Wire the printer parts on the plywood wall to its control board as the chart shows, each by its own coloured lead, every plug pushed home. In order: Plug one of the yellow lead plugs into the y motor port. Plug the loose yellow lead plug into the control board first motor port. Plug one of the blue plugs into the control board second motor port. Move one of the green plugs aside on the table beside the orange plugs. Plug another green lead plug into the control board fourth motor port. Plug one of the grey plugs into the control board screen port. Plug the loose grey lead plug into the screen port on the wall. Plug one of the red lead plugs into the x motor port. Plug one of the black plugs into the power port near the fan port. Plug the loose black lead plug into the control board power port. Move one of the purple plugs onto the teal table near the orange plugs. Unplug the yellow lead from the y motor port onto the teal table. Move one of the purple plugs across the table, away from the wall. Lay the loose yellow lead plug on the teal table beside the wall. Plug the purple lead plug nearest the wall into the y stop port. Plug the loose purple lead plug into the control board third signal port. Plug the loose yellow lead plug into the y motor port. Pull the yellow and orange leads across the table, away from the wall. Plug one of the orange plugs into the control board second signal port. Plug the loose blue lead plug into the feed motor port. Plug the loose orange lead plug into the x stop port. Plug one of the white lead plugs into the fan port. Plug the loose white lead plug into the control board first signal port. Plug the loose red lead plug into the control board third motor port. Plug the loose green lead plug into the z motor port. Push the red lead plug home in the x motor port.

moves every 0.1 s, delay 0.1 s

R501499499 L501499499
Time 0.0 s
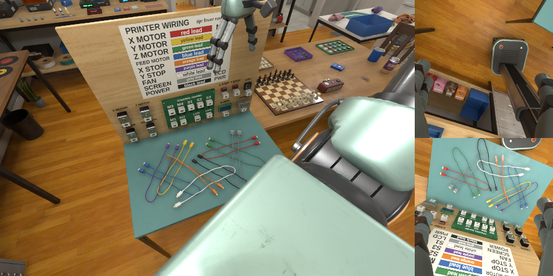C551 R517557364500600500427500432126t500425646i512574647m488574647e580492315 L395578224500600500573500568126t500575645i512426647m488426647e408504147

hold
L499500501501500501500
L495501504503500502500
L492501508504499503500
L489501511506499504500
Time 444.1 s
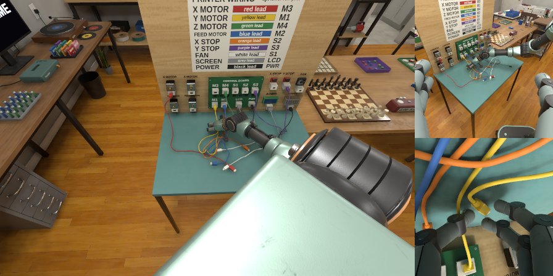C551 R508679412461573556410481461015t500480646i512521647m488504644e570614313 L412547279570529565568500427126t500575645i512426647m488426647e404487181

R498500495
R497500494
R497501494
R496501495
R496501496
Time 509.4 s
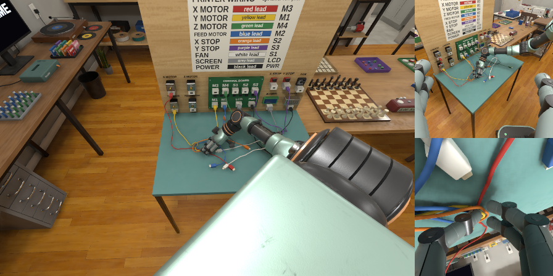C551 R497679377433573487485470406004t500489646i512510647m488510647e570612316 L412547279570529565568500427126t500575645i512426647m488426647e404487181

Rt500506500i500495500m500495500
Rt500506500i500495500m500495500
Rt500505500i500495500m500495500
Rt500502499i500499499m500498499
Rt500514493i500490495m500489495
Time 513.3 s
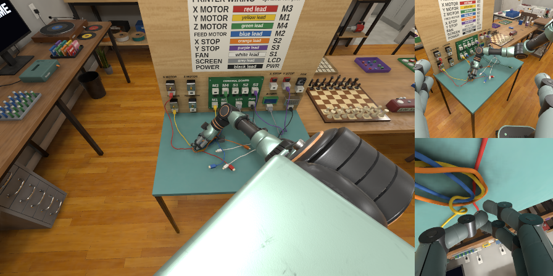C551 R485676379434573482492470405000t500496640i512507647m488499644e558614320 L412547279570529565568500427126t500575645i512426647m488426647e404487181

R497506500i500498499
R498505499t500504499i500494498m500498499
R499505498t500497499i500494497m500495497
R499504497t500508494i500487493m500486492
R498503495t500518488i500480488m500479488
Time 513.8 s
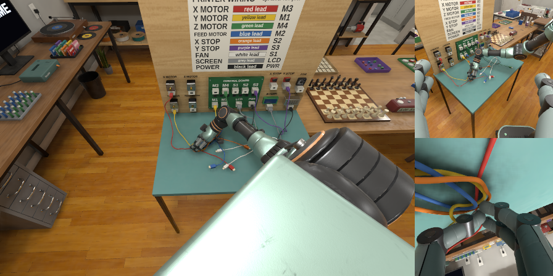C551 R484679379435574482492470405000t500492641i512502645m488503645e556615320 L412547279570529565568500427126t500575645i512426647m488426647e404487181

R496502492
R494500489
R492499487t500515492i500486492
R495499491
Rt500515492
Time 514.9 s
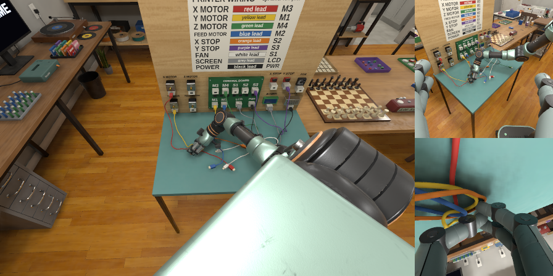C551 R480680373435574482492470405000t500495642i512499645m488500645e556617316 L412547279570529565568500427126t500575645i512426647m488426647e404487181

R492501484t500499503i500501501
R490502480t500501502
R489502477t500502502
R489502477t500503501
R490502480t500503501
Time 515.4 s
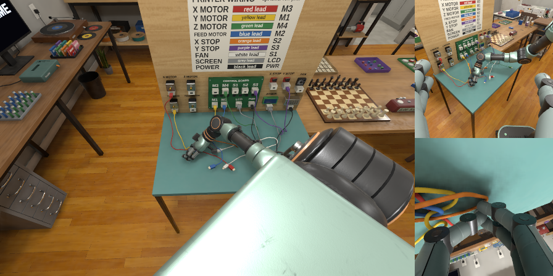C551 R475680365435574483492470405000t500496645i512500647m488502647e557620311 L412547279570529565568500427126t500575645i512426647m488426647e404487182

R494502487t500507497i500493497m500492496
Rt500517490i500484492m500482491
Rt500526481i500476485m500474484
Rt500526481i500476485
hold
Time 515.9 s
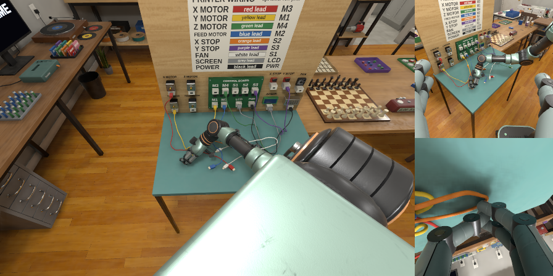C551 R473680361435574482492470405000t500500643i512500646m488499646e557621308 L412547279570529565568500427126t500575645i512426647m488426647e404487182

Rt500523484m500480487
R501501500
hold
hold
Rt500522484
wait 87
R501501499
R501501497
R500501495
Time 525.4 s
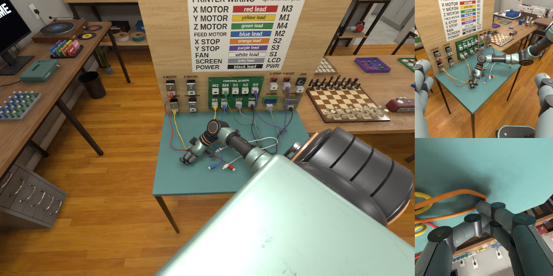C551 R473680361435574482492470405000t500501642i512498645m488497645e557622308 L412547279570529565568500427126t500575645i512426647m488426647e404487182

R500501493500501500500i500479487
R500501492
R500501492500501500500
R500501492500501500500i500484490
R499501492
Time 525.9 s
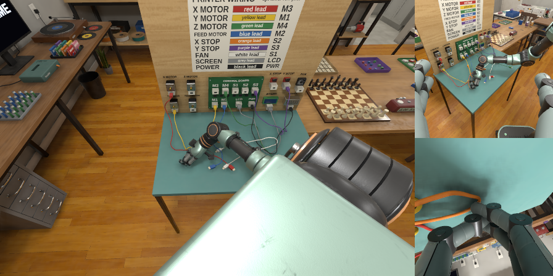C551 R472680358434574484491470405000t500502642i512492642m488497645e558622306 L412547279570529565568500427126t500575645i512426647m488426647e404487182

R499501492500501500500
R499500493
R501500501
Rt500521485
hold
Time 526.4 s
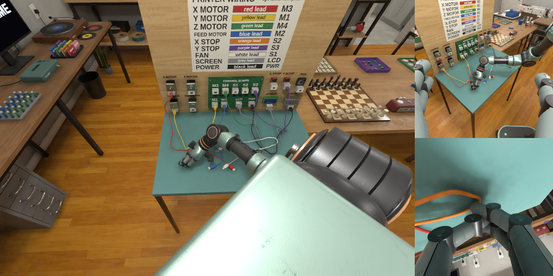C551 R472680357434574484490471405000t500502641i512492643m488497645e559623304 L412547279570529565568500427126t500575645i512426647m488426647e404487182

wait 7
Rm500481488
hold
hold
hold
Rt500520486
hold
hold
Rt500520486
Rt500520486
Rt500519487
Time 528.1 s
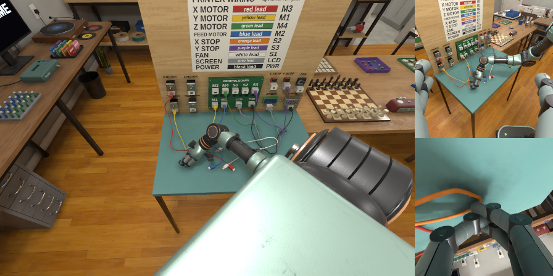C551 R472680357434574484490470405000t500505640i512493643m488494644e559623304 L412547279570529565568500427126t500575645i512426647m488426647e404487182

Rm500483489
hold
hold
hold
hold
Rt500517488
hold
hold
hold
hold
Rt500517487
hold
Rt500517487
hold
hold
hold
Rt500517488
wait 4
Rt500517487
hold
hold
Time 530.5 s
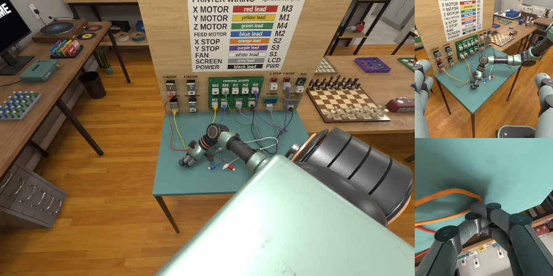C551 R472680357434574484490470405000t500507641i512493643m488494643e559623304 L412547279570529565568500427126t500575645i512426647m488426647e404487182

hold
hold
hold
Rt500517488
hold
hold
hold
hold
hold
hold
Rt500517487
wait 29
Rt500516488
hold
hold
hold
hold
hold
hold
hold
hold
Rt500517487
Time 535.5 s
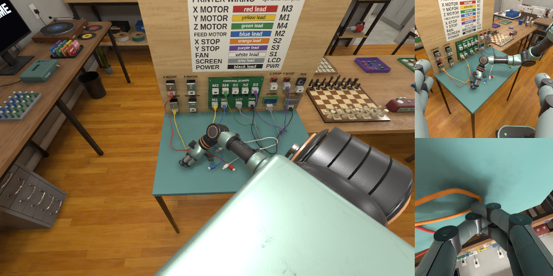C551 R472680357434574484490470405000t500507640i512493643m488493643e559623304 L412547279570529565568500427126t500575645i512426647m488426647e404487182

hold
Rt500517488
Rt500516488
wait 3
R500501494
R499501489499500500500
R499501485
R499500484499501501500
R499500484500502501500
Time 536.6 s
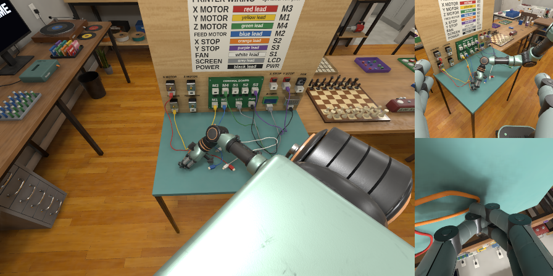C551 R472680354434574484490470405000t500507640i512491641m488493643e559623302 L412547279570529565568500427126t500575645i512426647m488426647e404487181

R499500484500502500500
R498500485500502500500
R498500485500502500500
R498500485500502500500
R499500485499502500500
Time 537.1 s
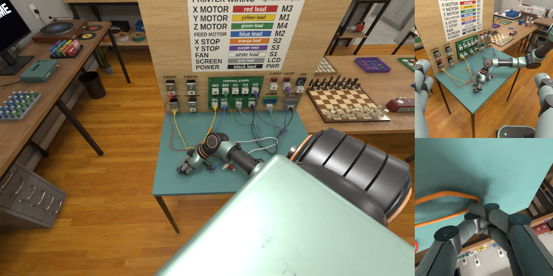C551 R471680347433573486486470406000t500507640i512490641m488493643e562625296 L412547279570529565568500427126t500575645i512426647m488426647e404487182

R499500485500502500500
R498500485500502500500
R498500485500502500500
R498500486
R499500491500501500500
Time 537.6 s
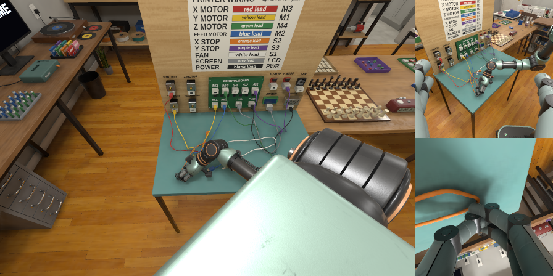C551 R469680339433573489483470406000t500507640i512490641m488493643e563626289 L412547279570529565568500427126t500575645i512426647m488426647e404487182

hold
hold
hold
hold
hold
Rm500485490
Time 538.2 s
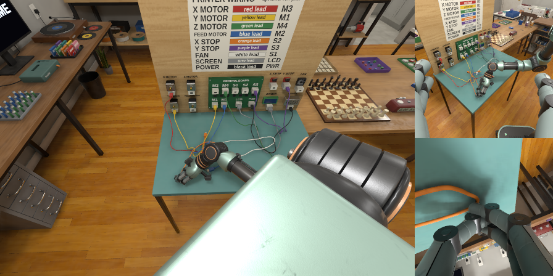C551 R469680337433574490482470406000t500507639i512490641m488493643e563626287 L412547279570529565568500427126t500575645i512426647m488426647e404487182

Rt500516489
hold
hold
hold
hold
hold
hold
Rt500516488
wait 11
Rt500516488
hold
hold
hold
hold
hold
hold
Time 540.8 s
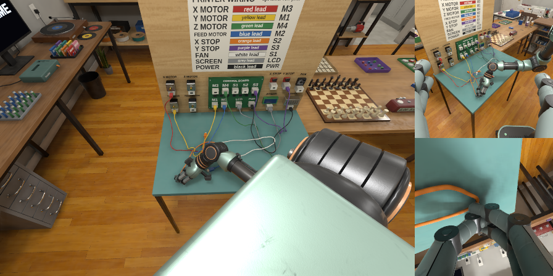C551 R469680337433574489482470406000t500507640i512490641m488493643e563626287 L412547279570529565568500427126t500575645i512426647m488426647e404487182

hold
R498500496
R495500493
R494500490
R494500490
R493500490
R493500491
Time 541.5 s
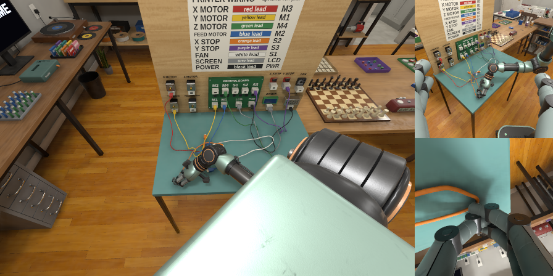C551 R467680334433574490482470406000t500507640i512490641m488493643e561627284 L412547279570529565568500427126t500575645i512426647m488426647e404487182

R493500491
R493500491
R493500491
R494500491
R496500494
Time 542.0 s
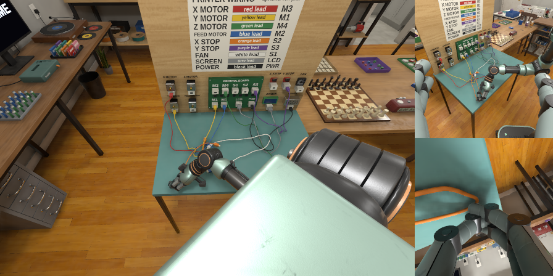C551 R463680330433574490482470406000t500507640i512490641m488493643e557629279 L412547279570529565568500427126t500575645i512426647m488426647e404487182

hold
Ri500489493
hold
hold
R500500499
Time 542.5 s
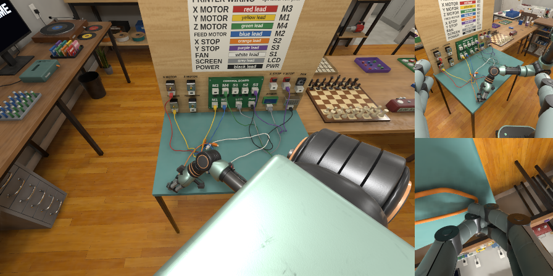C551 R462680329433574490482470406000t500507640i512490641m488493643e556629278 L412547279570529565568500427126t500575645i512426647m488426647e404487182

hold
hold
hold
hold
hold
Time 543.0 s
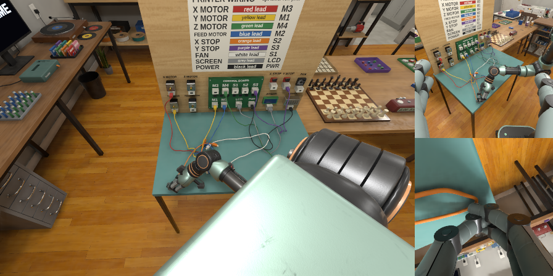C551 R462680329433574490482470406000t500507640i512490641m488493643e556629278 L412547279570529565568500427126t500575645i512426647m488426647e404487182

hold
hold
Rt500516489
hold
hold
hold
Rt500516488
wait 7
Rt500516489
hold
hold
hold
Rt500516488
hold
hold
hold
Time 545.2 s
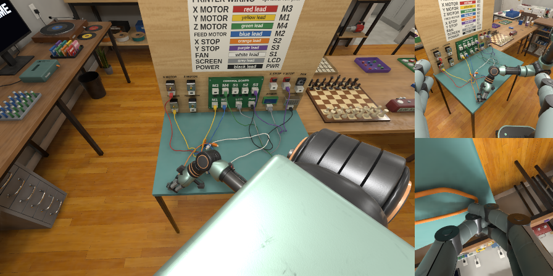C551 R462680329433574490482470406000t500507640i512489641m488493643e556629278 L412547279570529565568500427126t500575645i512426647m488426647e404487182

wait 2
R500500499
R496500499
R491500498t500516489
R488500498
R487500498
R487500499
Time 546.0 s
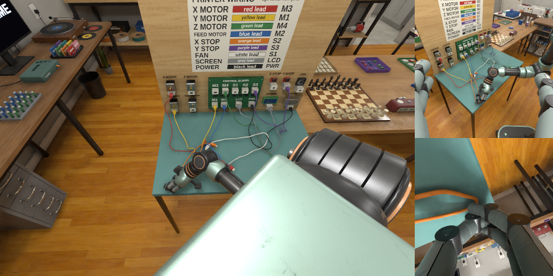C551 R458680328433574489482470406000t500507640i512489641m488493643e553629277 L412547279570529565568500427126t500575645i512426647m488426647e404487182

R487500499t500516488
R488500499
R488500498
R488500498
R488500498
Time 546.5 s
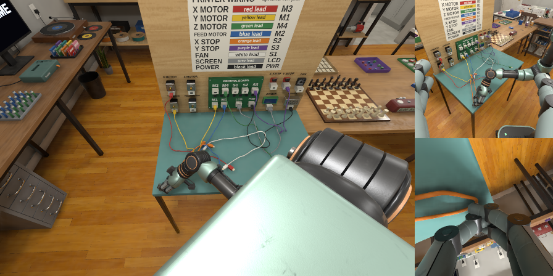C551 R452680328433574489482470406000t500508640i512489641m488493643e546630276 L412547279570529565568500427126t500575645i512426647m488426647e404487182

R488500498
R488500498
hold
hold
hold
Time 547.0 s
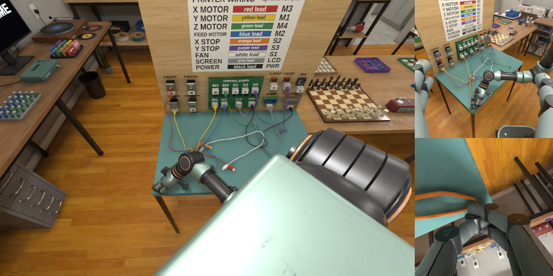C551 R447680327433574489482470406000t500507639i512489641m488493643e541631275 L412547279570529565568500427126t500575645i512426647m488426647e404487182

hold
hold
hold
hold
hold
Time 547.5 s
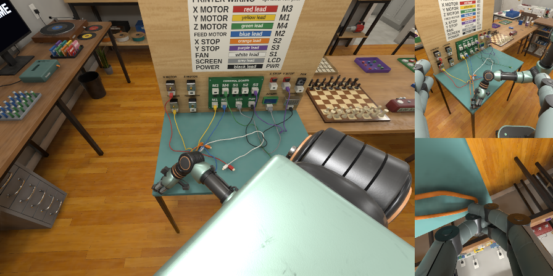C551 R447680327433574489482470406000t500508640i512489641m488493643e540631275 L412547279570529565568500427126t500575645i512426647m488426647e404487182

hold
hold
hold
hold
hold
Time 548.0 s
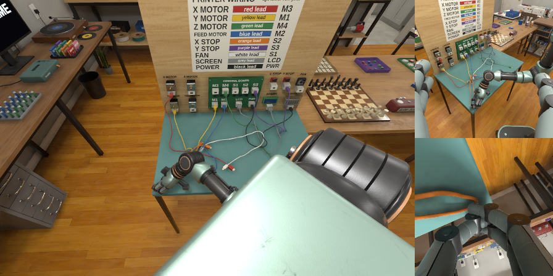C551 R447680327433574489482470406000t500507639i512489641m488493643e540631275 L412547279570529565568500427126t500575645i512426647m488426647e404487182

hold
hold
hold
hold
hold
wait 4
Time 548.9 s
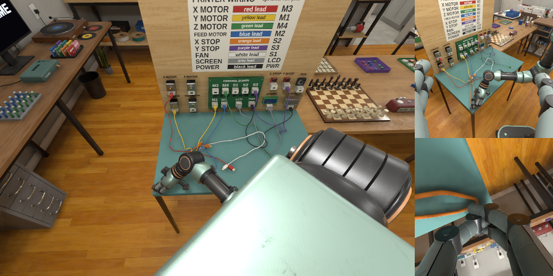C551 R447680327433574489482470406000t500507640i512489641m488493643e540631275 L412547279570529565568500427126t500575645i512426647m488426647e404487182

hold
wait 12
R504498502
R508496506
R511492511
R515488515
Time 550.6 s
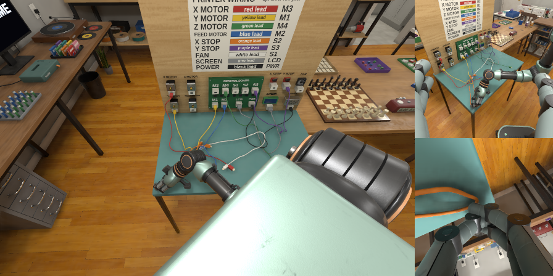C551 R449679329433574489482470406000t500508639i512490641m488493643e542630277 L412547279570529565568500427126t500575645i512426647m488426647e404487182

R523485523i500488492
R532484530
R537486536
R538490537t500487505i500514505m500511504
R532495531
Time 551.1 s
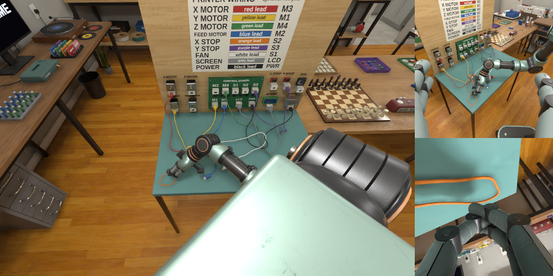C551 R464672343433574489482470406000t500508640i512490641m488493643e556627290 L412547279570529565568500427126t500575645i512426647m488426647e404487182

R523498522t500488505m500510504
R512499510m500509503
Rt500489505i500511505
R500500499
Ri500511505m500509504
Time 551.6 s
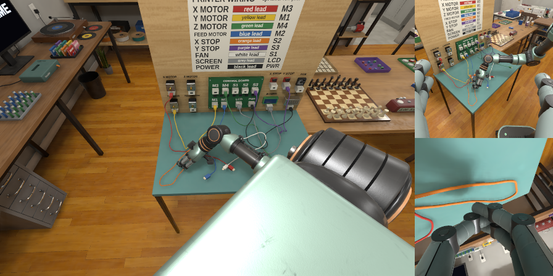C551 R472671351433573489482470406000t500505640i512494642m488497643e565622300 L412547279570529565568500427126t500575645i512426647m488426647e404487182

Rt500488505
R501499500t500488504i500512505m500510504
hold
Rt500488504
Rt500488505m500511505
Rt500488505i500513506
Rt500487505m500512505
Ri500514506
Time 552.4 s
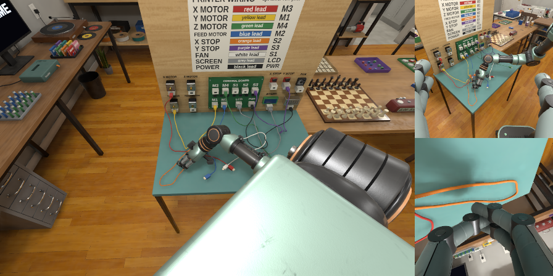C551 R471672351433574489482470406000t500504639i512493642m488495643e565622300 L412547279570529565568500427126t500575645i512426647m488426647e404487182

Rm500513505
hold
Rt500487504
Rt500486505
Rt500487504
Ri500514506m500512506
Ri500513506
Rt500488504m500512506
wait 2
Rt500489504
R500501503
R499507513500501500500
R498512520500502500500
R499514518
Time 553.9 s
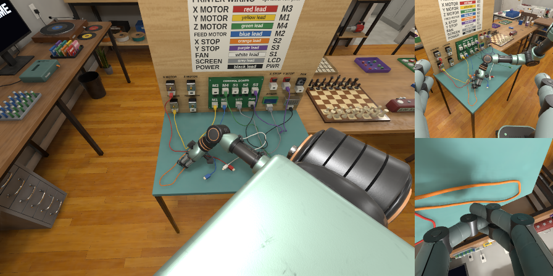C551 R471673354433574490481470406000t500502638i512492640m488494642e563623301 L412547279570529565568500427126t500575645i512426647m488426647e404487182

R500513511
R501511505
R503508499
R505504493
R507501489m500513506
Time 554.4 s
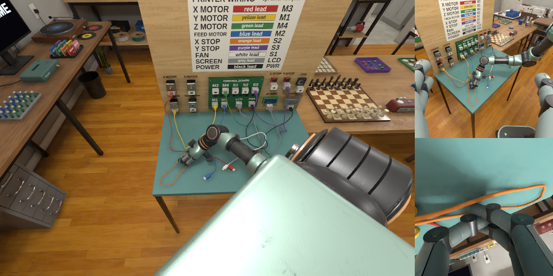C551 R471680359433573490480470407000t500502638i512491640m488494641e559623303 L412547279570529565568500427126t500575645i512426647m488426647e404487181

R508499487t500489503
R508499486t500494503i500508506m500506505
R507499487t500505498i500499501m500497500
R507499487t500515492i500492496m500490495
R507500487t500518489i500490494m500488492
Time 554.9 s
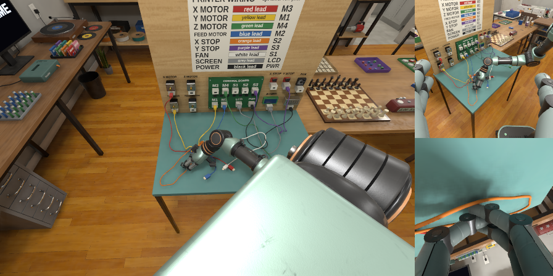C551 R475680353433574491480470407000t500502638i512489640m488492642e565623299 L412547279570529565568500427126t500575645i512426647m488426647e404487182

R507500487t500517490m500488492
R508500487500499501500t500516490
R508500487t500516490
R508500486t500517489
R507500486m500488492
